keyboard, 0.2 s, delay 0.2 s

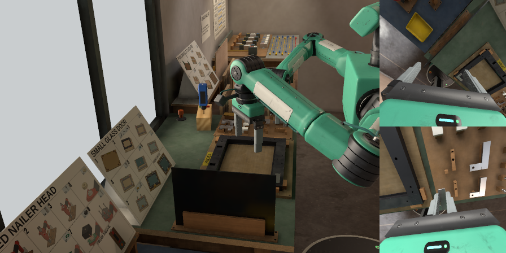R 364 746 1698, 0 100 0, 24 0 97, 17. L 139 513 1038, 1 100 0, -34 0 94, 110. Base. Camera 821, -2 41 91, 100 6 0

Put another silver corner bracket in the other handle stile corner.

R> a12 f2 s30 x17
